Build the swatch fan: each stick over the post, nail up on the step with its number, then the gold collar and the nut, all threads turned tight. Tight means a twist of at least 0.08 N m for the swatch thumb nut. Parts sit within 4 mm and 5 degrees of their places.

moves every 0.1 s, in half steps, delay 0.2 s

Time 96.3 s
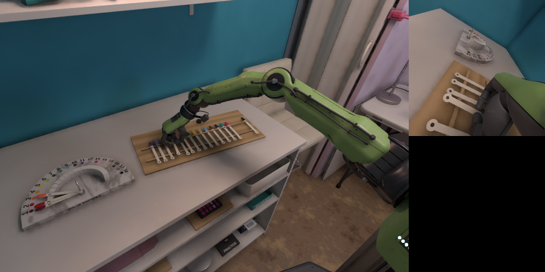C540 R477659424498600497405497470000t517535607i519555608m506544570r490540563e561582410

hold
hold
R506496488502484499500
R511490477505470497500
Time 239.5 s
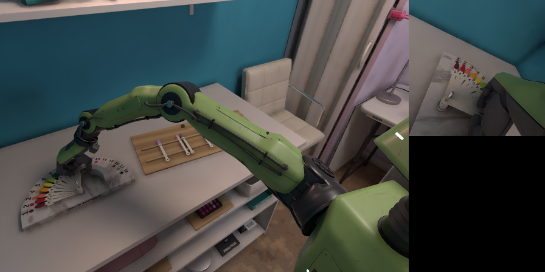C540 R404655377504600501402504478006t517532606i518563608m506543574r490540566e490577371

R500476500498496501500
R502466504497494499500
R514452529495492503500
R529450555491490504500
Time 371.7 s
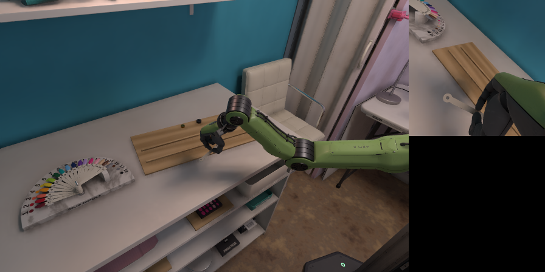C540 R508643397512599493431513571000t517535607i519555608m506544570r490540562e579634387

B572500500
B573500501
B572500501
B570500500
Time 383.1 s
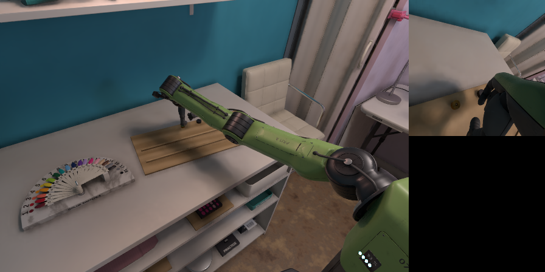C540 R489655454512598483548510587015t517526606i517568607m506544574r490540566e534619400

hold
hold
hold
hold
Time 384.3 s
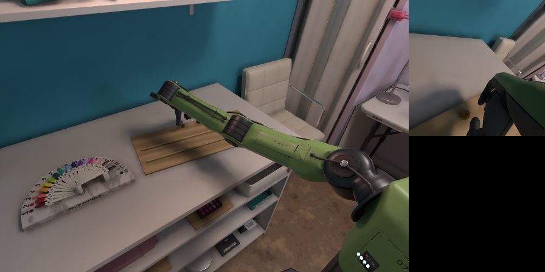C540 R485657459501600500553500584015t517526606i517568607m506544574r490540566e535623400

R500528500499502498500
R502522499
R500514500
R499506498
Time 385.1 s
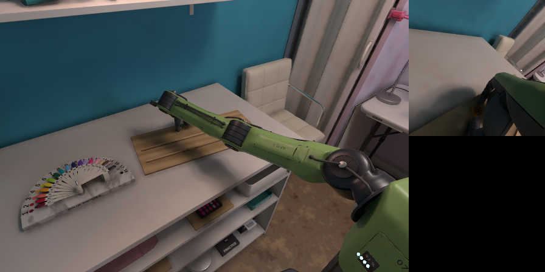C540 R484665459501600501554498584015t517526606i517568607m506544574r490540566e534625399

Rt500505500i500495500
hold
Ri500495500
Ri500495500
Rt500501500
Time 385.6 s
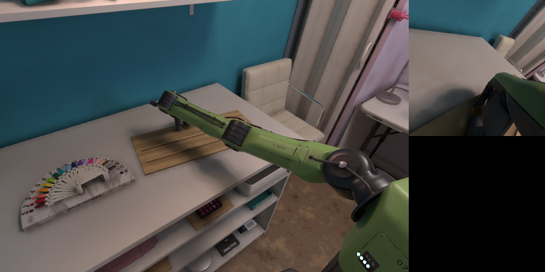C540 R484665459501600501554498584008t517531606i518563608m506543574r490540566e534625399

Rt500503500i500495500
Rt500500499i500499499
Rt501501498i501498498m500500497r500500497
hold
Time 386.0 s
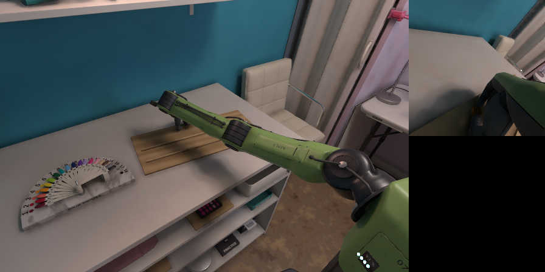C540 R484665459501600501554498584006t517531607i518560608m506543574r490540566e534625399

Rt500503499i500497499m500500497r500500497
Rm500500497r500500497
R500498500t500502500m500500497
R500494500m500500497r500501497
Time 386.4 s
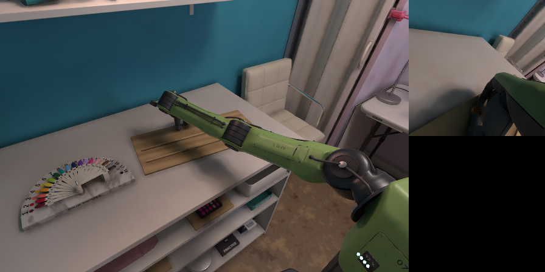C540 R484665459501600501554498584005t518532606i518560607m506544570r490540562e534625399

R500488500m500500497
R500480500501500502500
R500476500
R500470500500498500500
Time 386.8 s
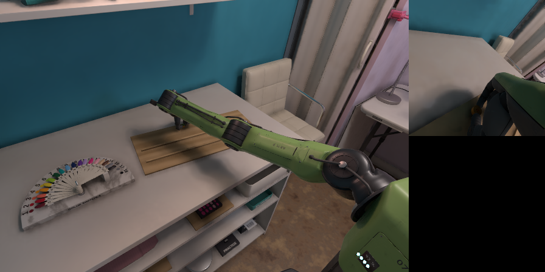C540 R484663459501600502554498584005t518532606i518560608m506544567r490541559e535624400

R500466500
R500476500500498500500e502492504
Re501504502
R499502498500500500500
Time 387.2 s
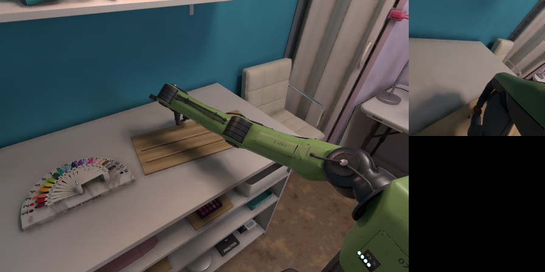C540 R484657459500600502553498585004t518532606i518560608m506544566r490541559e535621400

hold
R496498495498498501500
R474498479496484502500
R450498462494470501500
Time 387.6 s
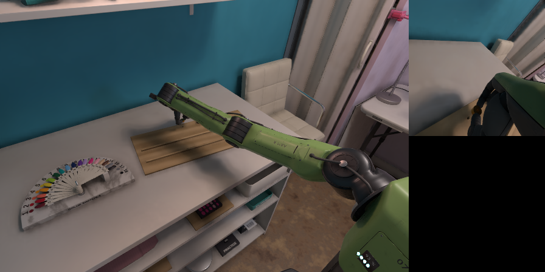C540 R484657459500600501553499585004t518532606i518560608m506544566r490541559e535622400

R439496452494464501500
R438494450492462502500
R438492450493462503500
R440492449495462503500
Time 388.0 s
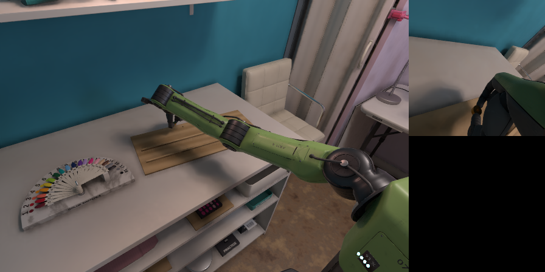C540 R473656449500600496531504595004t518532606i518560608m506544566r490541559e531624396

R441492446495462503500
R440492445495462503500
R440490445495462503500
R442490444497462504500
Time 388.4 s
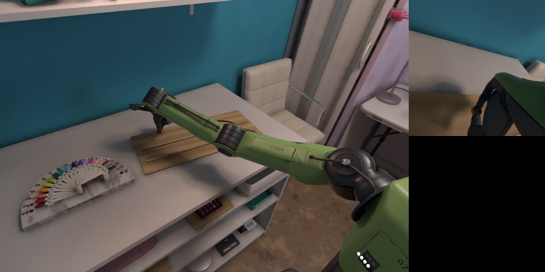C540 R460655437500600492503508600004t518532606i518560608m506544566r490541559e527625391

R443492441497462504500
R442492439497462504500
R442490439497462504500
R443490437497462504500
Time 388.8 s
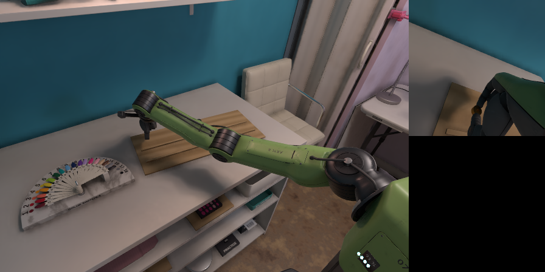C540 R448653425501600490475510596004t518532606i518560608m506544566r490541559e522625385

R445490436499462503500
R446488433499462503500
R447486432502462504500
R446486430502462504500
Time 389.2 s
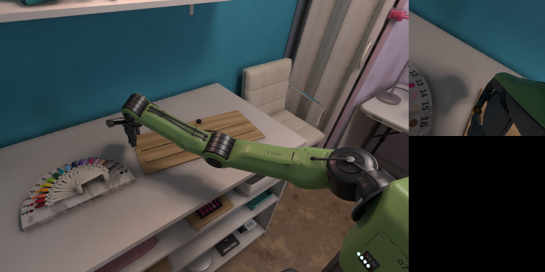C540 R437651411502599490449510585004t518532606i518560608m506544566r490541559e517623377

R447488428502462504500
R447486428502462504500
R451488426504462505500
R453486425504462505500
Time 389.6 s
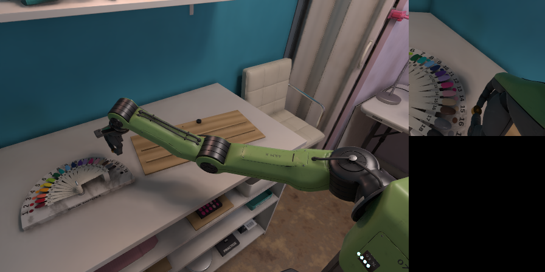C540 R426648396503600492427507568004t518532606i518560608m506544566r490541559e512620369

R454488422504462505500
R454484422507464505500
R456486419508464507500
R461484423507466505500
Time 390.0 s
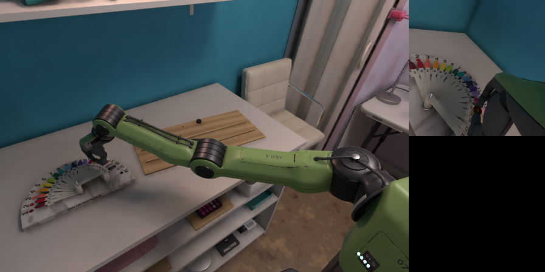C540 R417646382502600496412503548004t518532606i518560608m506544566r490541559e509616362

R477490451504478503500
R491494482501492502500
hold
hold
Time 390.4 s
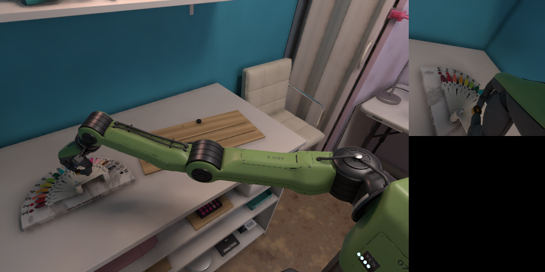C540 R411643369499600501405499530004t518532606i518560608m506544566r490541559e507610354

hold
hold
R496504482500496500500
R491510467500492500500
R492512470
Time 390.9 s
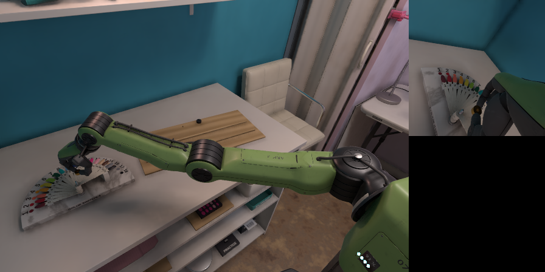C540 R411643369499600500405499530004t518532606i518560608m506544566r490541559e507610354

R497512488
R500510500
R501508502
R500504500t499501499i501496498
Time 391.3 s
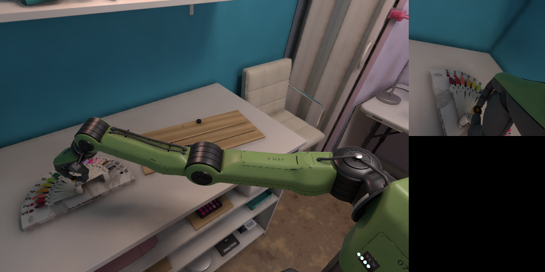C540 R410646364499600500404498527004t518532606i518560608m506544566r490541559e506610352

hold
hold
hold
hold
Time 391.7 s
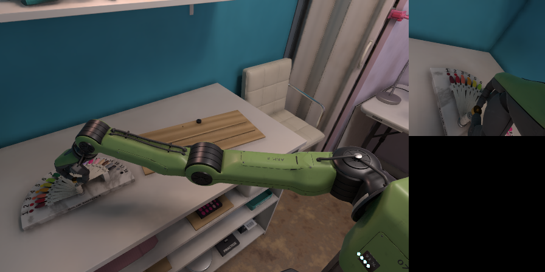C540 R410647364499600500404499527004t517532606i518560608m506544566r490541559e506611352

R500502500
R500506500
R500508500
R502508499500502500500
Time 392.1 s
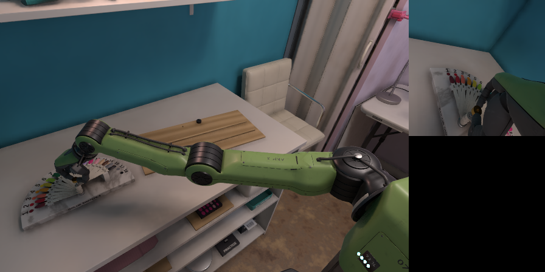C540 R410647364499600500404498527004t517533606i518560608m506544566r490541559e506611352

R501510497
R499510498
R500510500
R500508500
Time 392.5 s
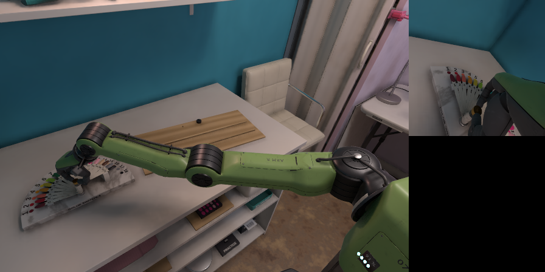C540 R410649364498600500404498528004t517533606i518560608m506544566r490541559e506612352

R500508500
R500506500
hold
hold
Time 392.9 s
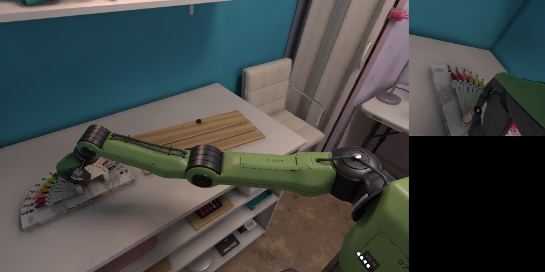C540 R410651364499600500404499528004t517533606i518560608m506544566r490541559e506613352

hold
Ri500498499
Rt500501500i500499500
Rt500498500i500502500
Rt500496501i500503500
Rt500495500i500504499
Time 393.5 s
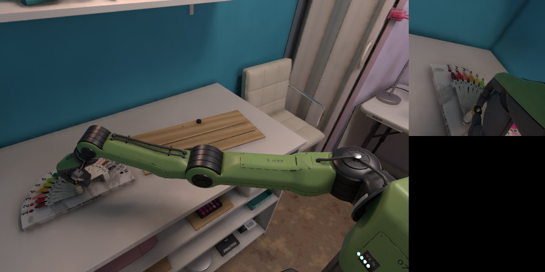C540 R410651364499600500404499528005t517533606i518561608m506544566r490541559e506613352

Rt499495500i499506500m500500502r500500502
Rt500497500m500500505r500499504
Rm500500506r500499505
Rm500500505r500499504
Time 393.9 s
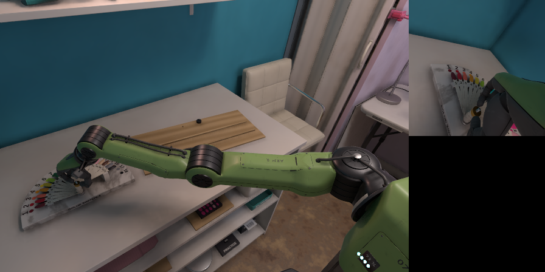C540 R410651364499600500404499528013t517527606i518566608m506543567r490541560e507613352

hold
R502498499m500500502
R502492499r500500501
R500480500
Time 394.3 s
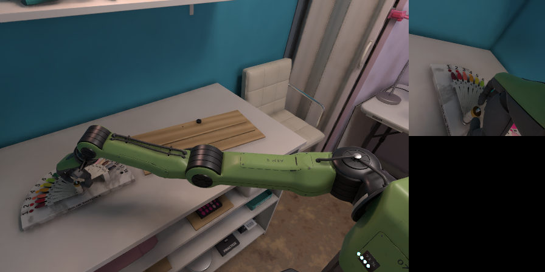C540 R410651364499600500404499528015t517526606i517568608m506543573r490540565e507613352

R500466500
R500468522502502504500t500496500i500503500
R497484563507504510500
R497498595511508513500
